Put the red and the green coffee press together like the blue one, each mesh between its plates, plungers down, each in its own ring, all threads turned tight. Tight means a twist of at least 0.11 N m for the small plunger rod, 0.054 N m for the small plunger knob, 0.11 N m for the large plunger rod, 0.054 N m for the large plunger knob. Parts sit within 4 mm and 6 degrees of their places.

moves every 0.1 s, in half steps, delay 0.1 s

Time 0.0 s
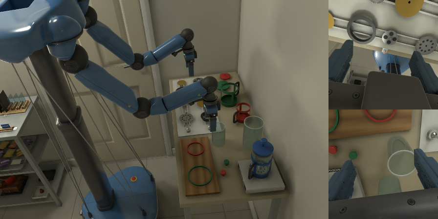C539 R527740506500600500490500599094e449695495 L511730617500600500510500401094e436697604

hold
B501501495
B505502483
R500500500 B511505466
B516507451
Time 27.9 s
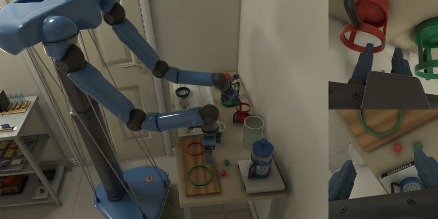C539 R521740457500600500527500596094e445695476 L574761567547585523455500589033e472696577

L516530507
L516526507
L507514505
hold
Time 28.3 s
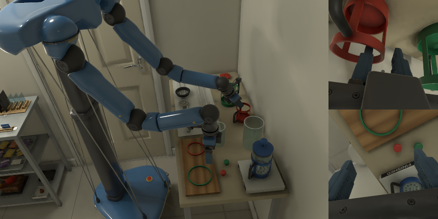C539 R521740457500600500527500596094e445695476 L578767569547585523455500589033e477693576

L498500500
L498500500500500500467
hold
hold
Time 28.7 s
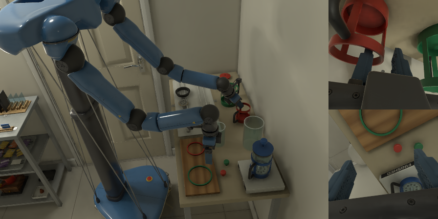C539 R521740457500600500527500596094e445695476 L577768569547585523455500589033e477693576

hold
hold
L500500500
hold
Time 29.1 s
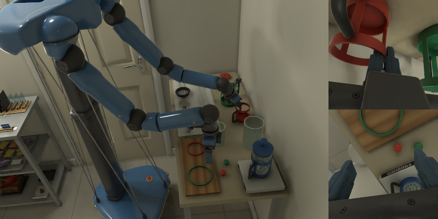C539 R521740457500600500527500596094e445695476 L577767569547585523455500589007e477693576

hold
L500488500
L500468500
L500456500
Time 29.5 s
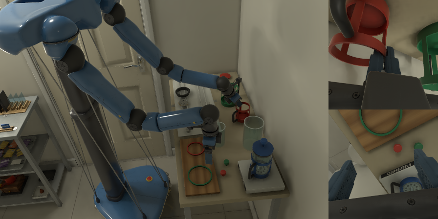C539 R521740457500600500527500596094e445695476 L577765569547585523455500589007e475694577

L500456500
L500468500
hold
hold
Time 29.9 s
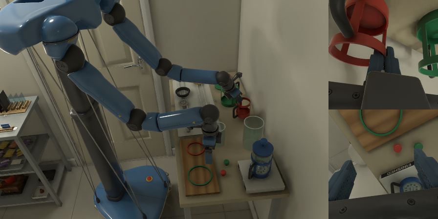C539 R521740457500600500527500596094e445695476 L577758569547585523455500589006e474695577

hold
L500498500
hold
L486486490
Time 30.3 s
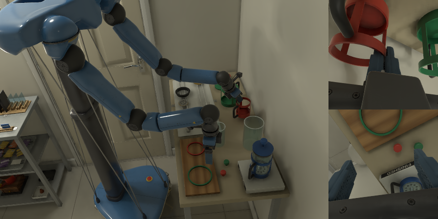C539 R521740457500600500527500596094e445695476 L578758569547585523455500589006e474695577

L466468472500502500500
L447448453500504500500
L434430441500504502500
L428422438500504502500
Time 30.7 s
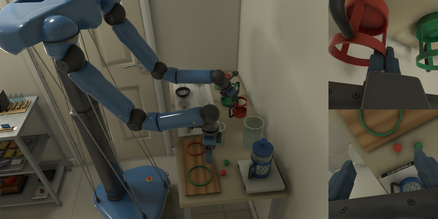C539 R521740457500600500527500596094e445695476 L567747560547585522457500590006e465700575

L425420436500504502500
L425422434500506502500
L425424432
L422432431500504502500
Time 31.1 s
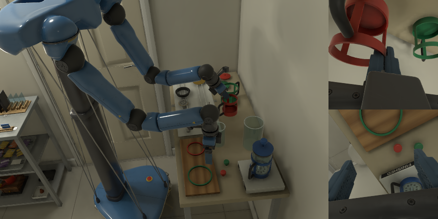C539 R521740457500600500527500596094e445695476 L551730545547586520461500592006e457703572

L417442426500504502500
L411462423500504502500
L408486419500506502500
L410518421500506502500
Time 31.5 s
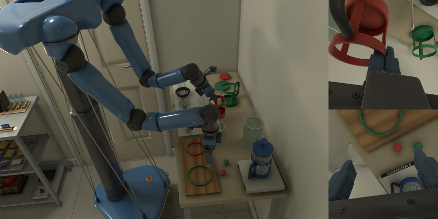C539 R521740457500600500527500596094e445695476 L532722528547586519465499594006e450704566

L417548426498504502500
L427574436498504502500
L439592446500506500500
L447602455
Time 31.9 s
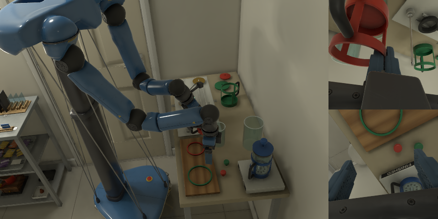C539 R521740457500600500527500596094e445695476 L516737514547586518468498595006e442707566

L456602461498504502500
L466590470498504502500
L476568480
L486542488498502500500
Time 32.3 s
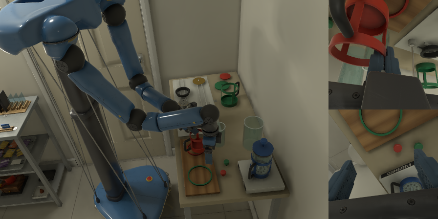C539 R521740457500600500527500596094e445695476 L508756507547587517470498595006e438707565

L493518495
hold
hold
hold
L500498500
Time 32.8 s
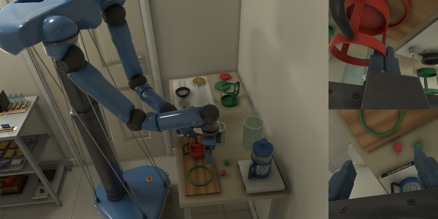C539 R521740457500600500527500596094e445695476 L507759506547587516470499596006e438707566

hold
L500496498
hold
L500498500
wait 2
L496496523
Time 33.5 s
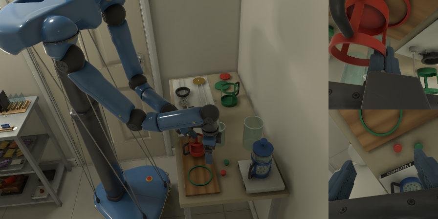C539 R521740457500600500527500596094e445695476 L507759506547587516470499596006e438707565

L490496545
L489504541503500495500
L493512526504500489500
L496516511502500491500
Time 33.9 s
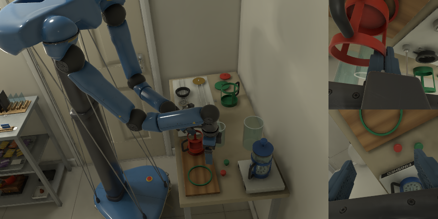C539 R521740457500600500527500596094e445695476 L506759514549586517470498596006e434710572

L496516503
L495510497
L495504497
L498504500498500502500
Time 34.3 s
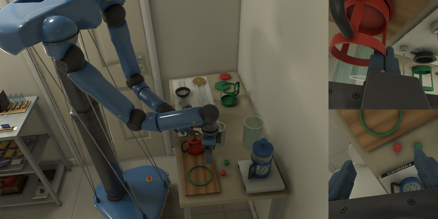C539 R521740457500600500527500596094e445695476 L505762514551584517470498596006e434710573

L500504502497500507500
L505506503498500509500
L506506501499500508500
L504506499
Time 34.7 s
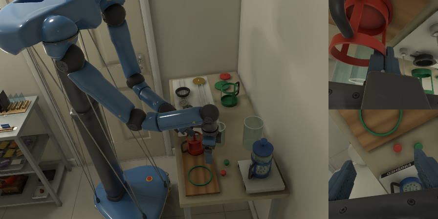C539 R521740457500600500527500596094e445695476 L505763515547587516471498596006e435710572

L502504500
hold
hold
hold
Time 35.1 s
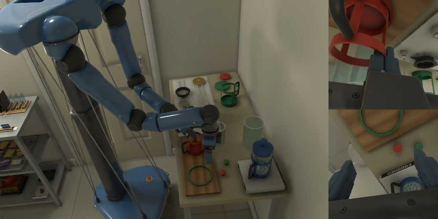C539 R521740457500600500527500596094e445695476 L506764514546587516471498596006e435709572

hold
L498500500
hold
L498500502
hold
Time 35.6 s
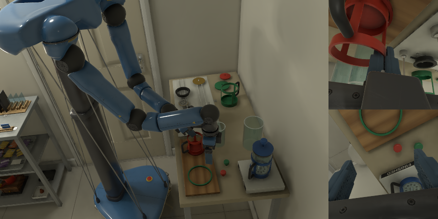C539 R521740457500600500527500596094e445695476 L506764515546587516470498596006e435710572

hold
hold
L500502500500500500518
hold
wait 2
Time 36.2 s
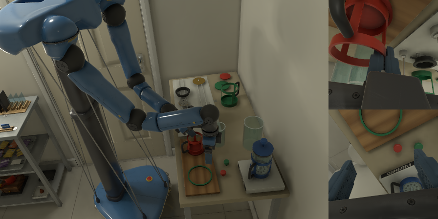C539 R521740457500600500527500596094e445695476 L506764515546587516470498596010e435710572

L500500500
hold
L500484500
L500458500
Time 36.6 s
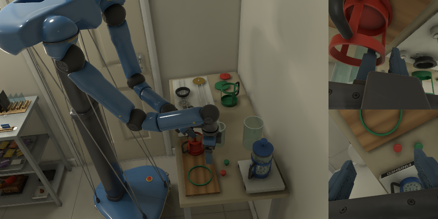C539 R521740457500600500527500596094e445695476 L506764515546587516470498596024e435710572

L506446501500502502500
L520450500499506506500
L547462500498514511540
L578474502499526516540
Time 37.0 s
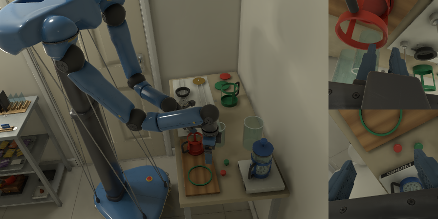C539 R521740457500600500527500596094e445695476 L509753515544589514474498597024e438709571

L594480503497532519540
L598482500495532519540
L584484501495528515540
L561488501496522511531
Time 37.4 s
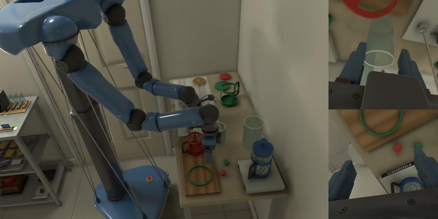C539 R521740457500600500527500596094e445695476 L529749515533594502497498600068e452704566

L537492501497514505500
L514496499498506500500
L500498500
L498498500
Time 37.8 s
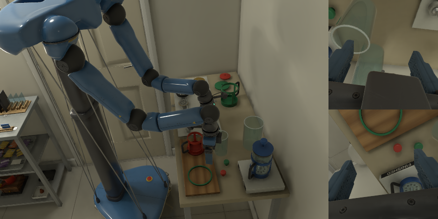C539 R521740457500600500527500596094e445695476 L536748515529596498506500600092e456702565

hold
L501500482500510500500
L501500449500526502500
L502500433500534500500
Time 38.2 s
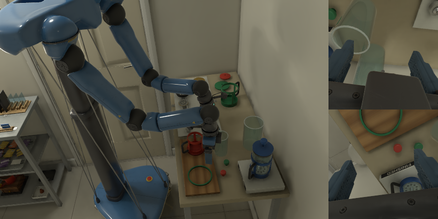C539 R521740457500600500527500596094e445695476 L536748512529596496512500599092e457700563

L500500435500532500500
L500498455500522500500
hold
hold
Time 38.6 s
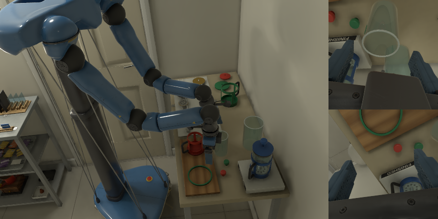C539 R521740457500600500527500596094e445695476 L536748500528596491531500595092e460697559

hold
hold
L506522497
L511542496
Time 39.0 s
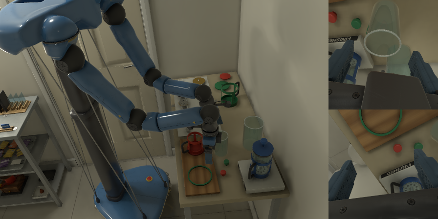C539 R521740457500600500527500596094e445695476 L537748501528596490531500595092e460697559

L513544496
L513536496
L510534498
L508530499
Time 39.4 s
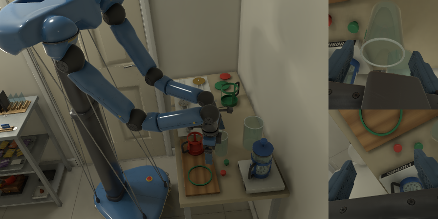C539 R521740457500600500527500596094e445695476 L539758500528596491531500595092e463695557

L504516497
hold
L500500500
L500500500500502500460
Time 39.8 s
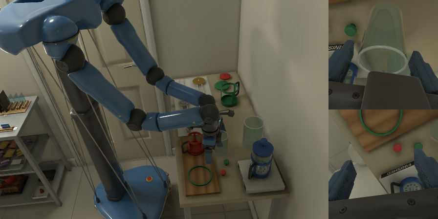C539 R521740457500600500527500596094e445695476 L540761499528596491531500595092e464694556

L498500500500502500460
L498498500500500500460
L500498500500500500460
L500500500500500500460
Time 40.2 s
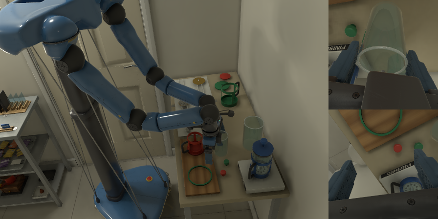C539 R521740457500600500527500596094e445695476 L540761499528596490532500595072e464694556

L500500500500500500490
L500496500500500500490
L500478500500500500490
L500458500
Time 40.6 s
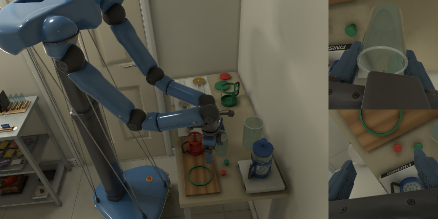C539 R521740457500600500527500596094e445695476 L540759499528596490532500595071e463695557

L498456502
L498462502
L498476500
hold
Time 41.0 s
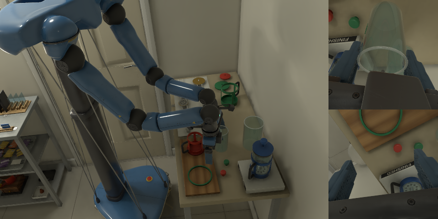C539 R521740457500600500527500596094e445695476 L540752500528596490532500595071e463695557

hold
hold
hold
hold
L489468506500502500500
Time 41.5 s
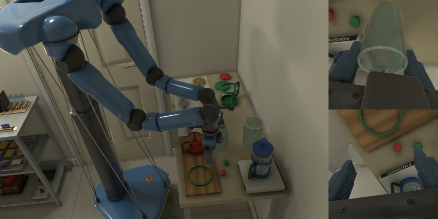C539 R521740457500600500527500596094e445695476 L540752499528596490532500595071e463695557

L474434511500504500500
L457412518500508498500
L442408527500510500500
L423422536500510500500
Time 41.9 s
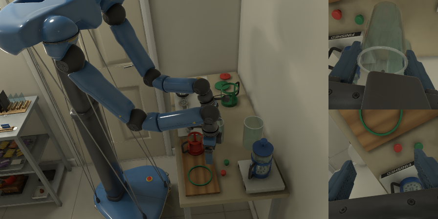C539 R521740457500600500527500596094e445695476 L533737502528595489536500593072e459698560

L410444543502512500500
L402478544502512500500
L406506542500510502500
L425518534500508502500
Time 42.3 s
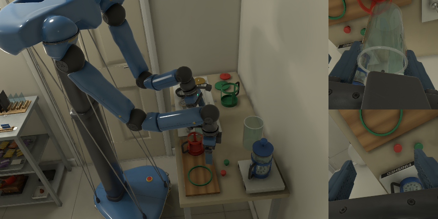C539 R521740457500600500527500596094e445695476 L512729512527595487545500589072e444707570

L447518524500508502500
L474512513
hold
L498500500
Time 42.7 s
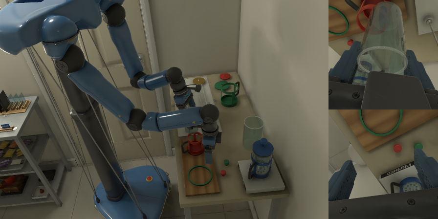C539 R521740457500600500527500596094e445695476 L505731515526596486548500588071e439710575

hold
L500498498
L505498481
L511496461
